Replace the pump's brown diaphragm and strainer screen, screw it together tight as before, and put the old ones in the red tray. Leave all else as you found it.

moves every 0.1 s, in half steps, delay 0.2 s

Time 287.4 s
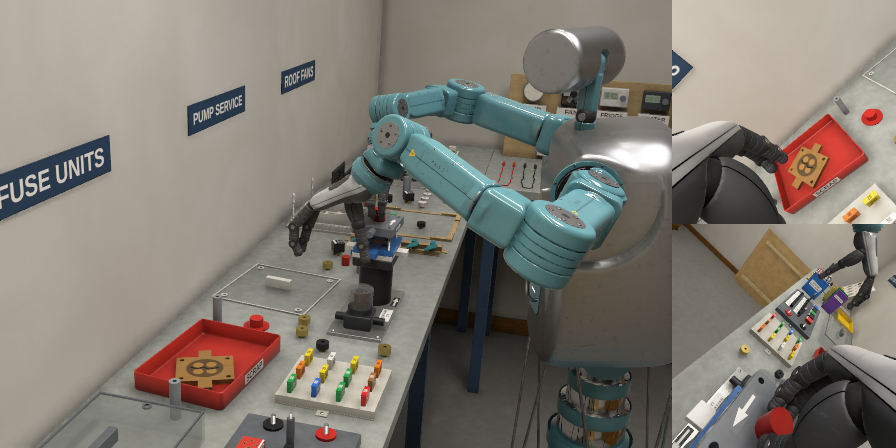C519 R527625640500600501471501404019t516530624i524563625m506563625e578579718 L502614548500600500597500474094t515508624i524399626m506398625e571587489

R500498500501496498500
R500496500501492498500
R499496497501492498500
hold
hold
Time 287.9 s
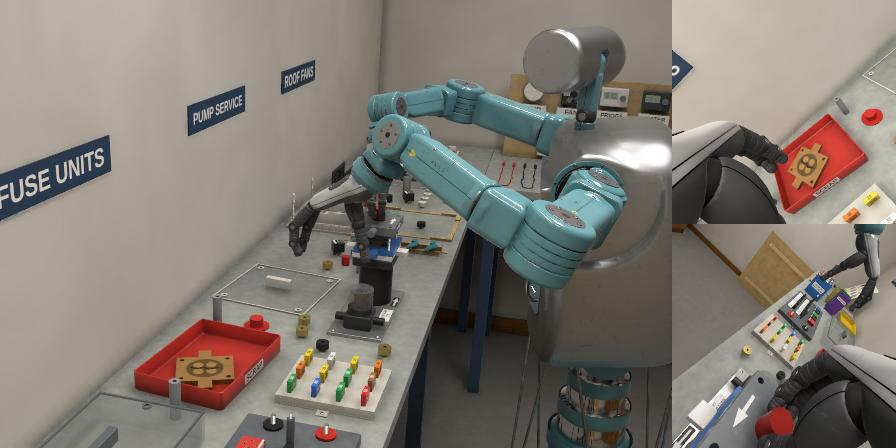C519 R527625640501600501474501403019t515530624i524563625m506563625e577579717 L502614548500600500597500474094t515508624i524399626m506398625e571587489

hold
R501500503500502500500
R501504503500504500500
R499506502
R500508500500502500500
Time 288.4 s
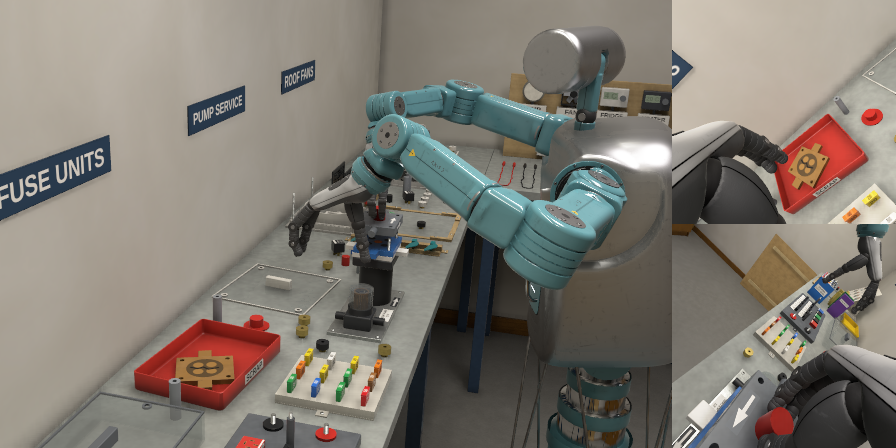C519 R527625640501600501475501403019t515530624i524563625m506563625e577579717 L502614548500600500597500474094t515508624i524399626m506398625e571587489

R500510500
R500512500
R500512500
R500512500
R500510500
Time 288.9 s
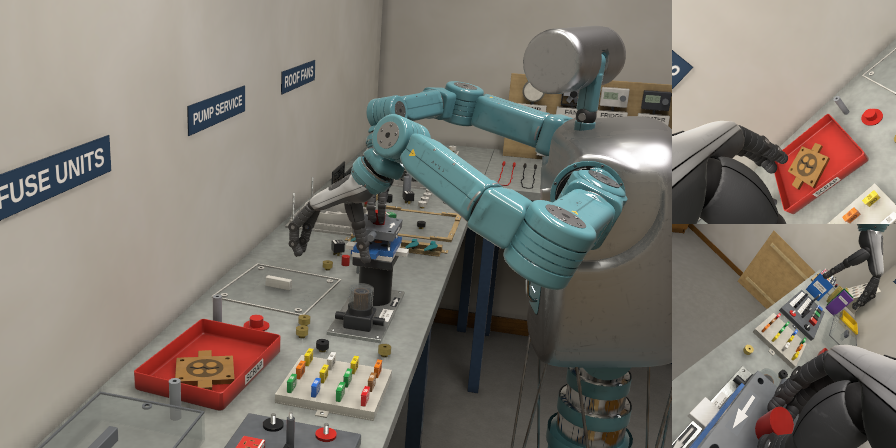C519 R527627640501600501474501404019t515530624i524563625m506563625e577580717 L502614548500600500597500474094t515508624i524399626m506398625e571587489

R500510500
R500510500
R500512500
R502512501
R502510501
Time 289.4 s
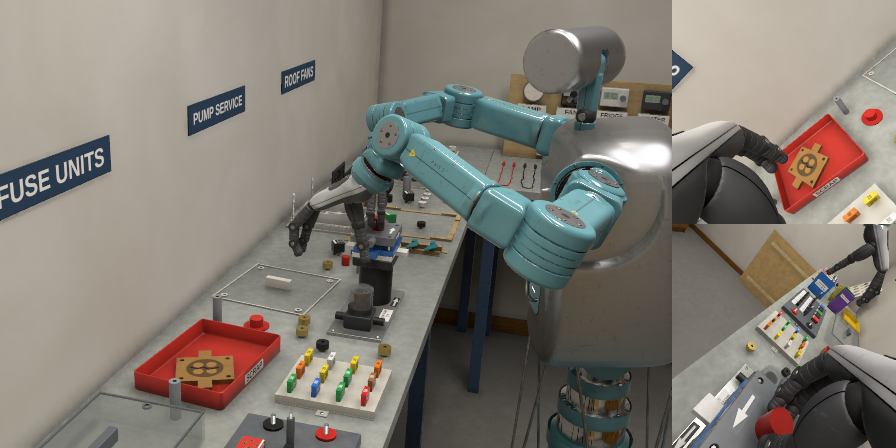C519 R527630640501600501474501404019t515530624i524563625m506563625e577582717 L502614548500600500597500474094t515508624i524399626m506398625e571587489

R500508500
R500504500
hold
hold
Rt500507498i499496499m500497499
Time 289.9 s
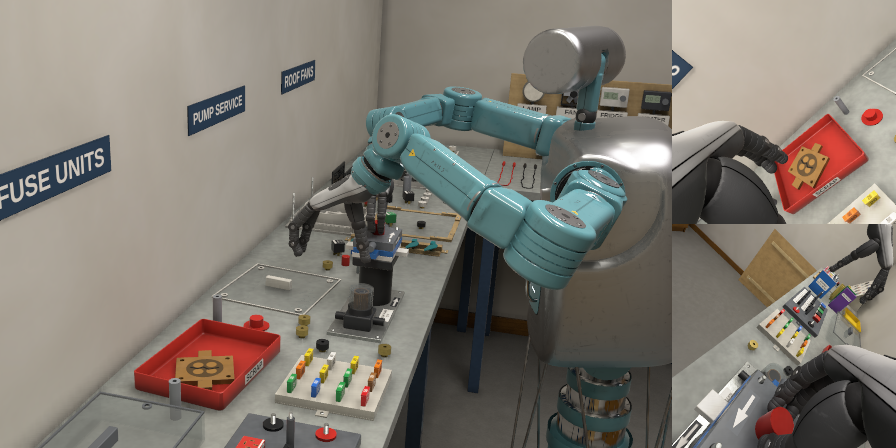C519 R527633640501600501474501404020t515529624i524564625m506564625e577583717 L502614548500600500597500474094t515508624i524399626m506398625e571587489

R500498500t500499500i500499500m500499500
Ri500501500m500501500
Rt500499500i500502500m500502500
Rt500499500i500502500m500502500
Rt500498500i500503500m500503500
Rt500494500i500505500m500505500
Rt500495500
Rm500503500
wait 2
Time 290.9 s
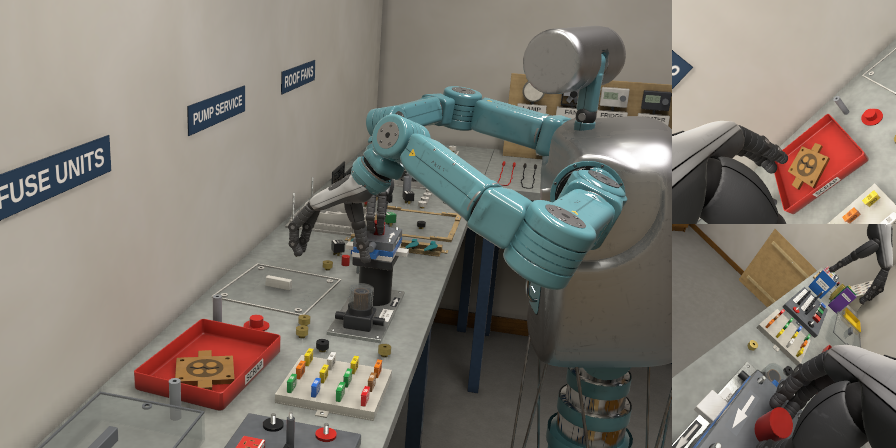C519 R527632640501600501474501404032t515523625i524570625m506570625e577583717 L502614548500600500597500474094t515508624i524399626m506398625e571587489

R500482500 L502502507500512500500t500495500i500505500m500506500
R500462500e504476499 L504504514500526500500t500489500i500511500m500511500
R502446505e509468503 L507506523500542500500t500489500i500511500m500512500
R507444517e517470512 L510508531500558500500t500490500i500510500m500512500
R522450554 L512510540500570500500t500496500i500501500m500503500
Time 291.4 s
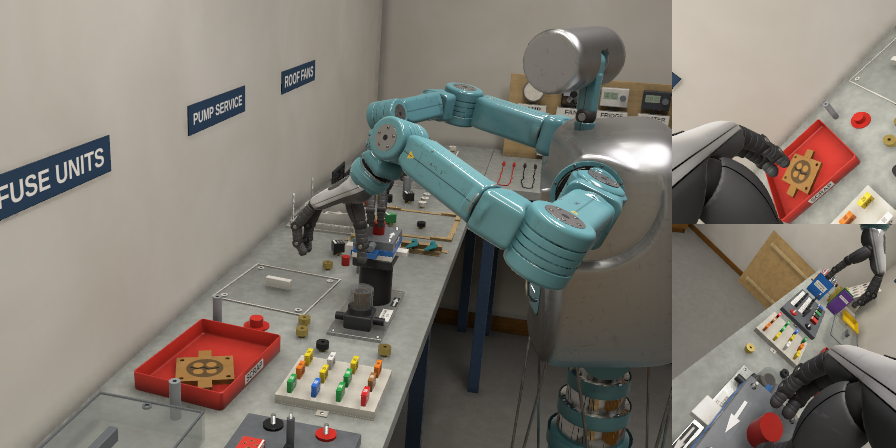C519 R527627640501600501474501404034t515522624i524571625m506571625e577581717 L502614550500600500593500462078t515500625i524407626m506406625e571587489

R537460589 L510512544500578500500t501481499i499508500m500509499
R549470616 L512512546500580500500t500497500i500503500m500502500
R554478626498500499500e590510577 L512512544500582500500
R555486631e598512572 L513514542500582500500
R555490631500498500500e599518562 L512516544500582500500
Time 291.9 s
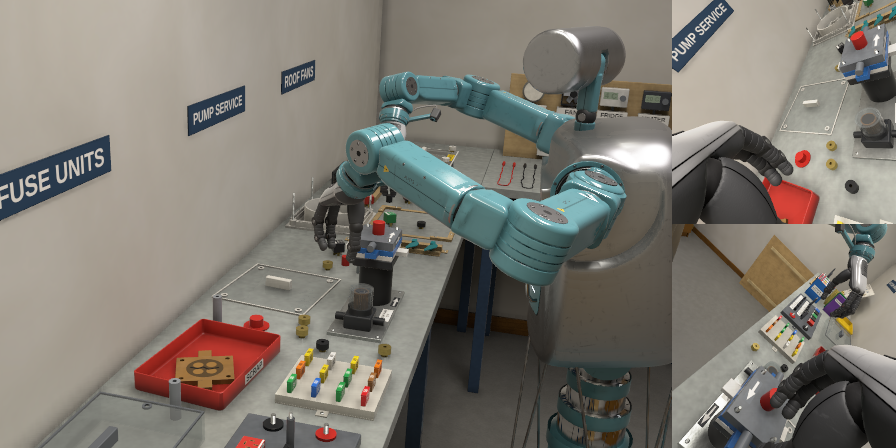C519 R535616660501600501473501404034t515522624i524571625m506571625e588578729 L505617561500600499549499413055t515486625i524416626m506417625e567587492

R556494633e595520549 L510516544500580500500
R556496633e594522541 L510516544500580500500
R556498633e591518531 L512516544500582500500
R552498632500500500500 L512518544500582500500
R551500623 L512518544500580500500
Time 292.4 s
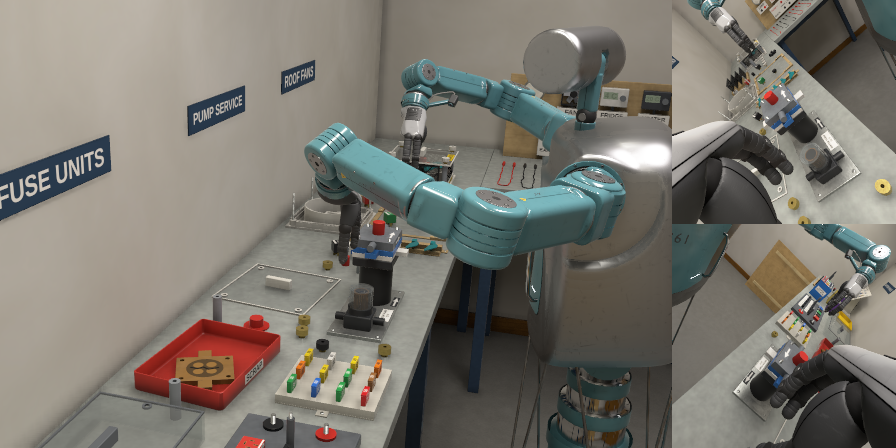C519 R549614694500600500474500403034t515522624i524571625m506571625e614582744 L508621572500600500478500403060t515491625i524416626m506416625e553586503

R545502609 L513520542500580500500e449502575
R533502581 L510520544500580500500e453498581
R523502556 L510520544500580500500e458500585
R511500529 L512522544500580500500e464504587
L513524542500580500500e471506585
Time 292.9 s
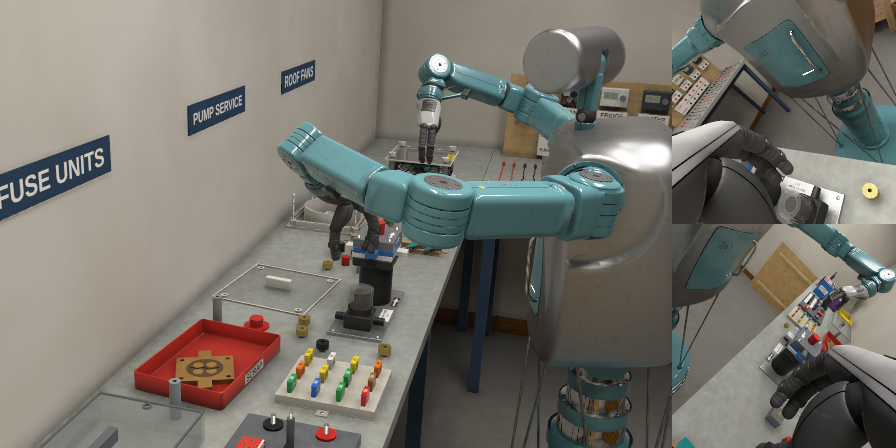C519 R560614722499600500474500403034t515522624i524571625m506571625e630586748 L511626584500600500418500443060t515491625i524416626m506416625e539587522

L512526544500580500500e477494585
L512528544500580500500e486474584
L512528544499578502500e492460584
L511532542499578502500e497468583
L511540542502576501500e501478578
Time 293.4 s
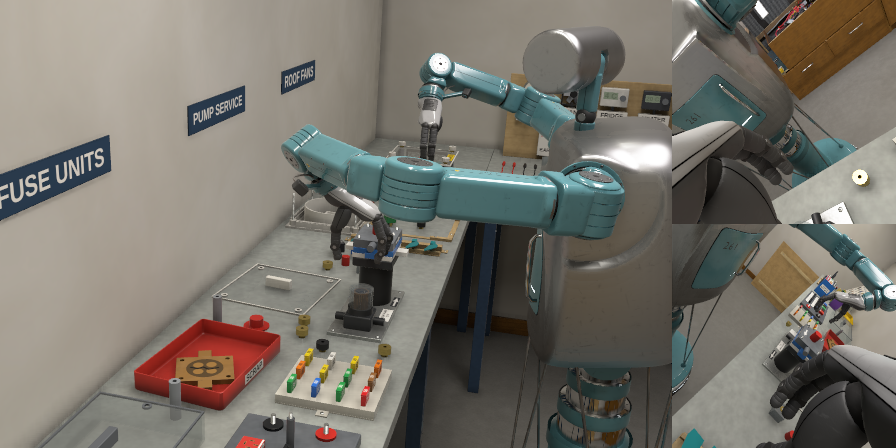C519 R561614724500600500474500403034t515522624i524571625m506571625e631587748 L515633596501600500401501513060t515491625i524416626m506416625e531585545

L512546540502574501500e503488571
L510552533500562500500
L508558526500546500500
L504558514500526500500
L501550504t500499500i500502500m500503500
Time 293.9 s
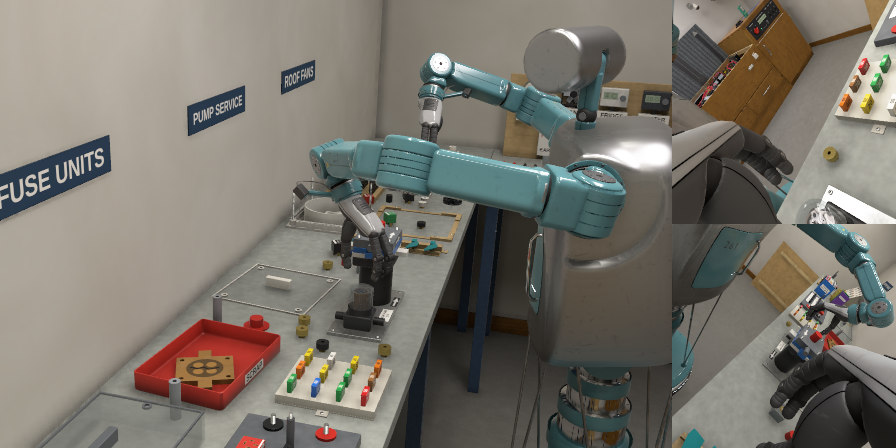C519 R561614724500600500474500403034t515522624i524571625m506571625e631586748 L518645606500600499428501569060t515491625i524416626m506416625e531581564

L500542500t500493500i500507500m500508500
L500536500502500501500t500490500i500511500m500512500
L500522500t500489500i500511500m500511500e499506502
Lt500496500m500505500
Lt501494499i499504499m500503499
